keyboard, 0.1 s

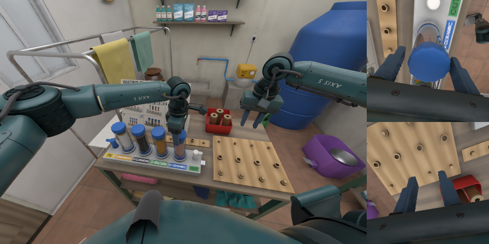R 251 318 344, -1 100 -1, -96 -1 28, 34. L -16 380 338, 0 100 0, -26 0 -96, 71. Base. Head -13 42. Camera 562, 0 67 74, 100 0 0

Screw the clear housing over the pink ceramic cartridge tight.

L> r1 q11
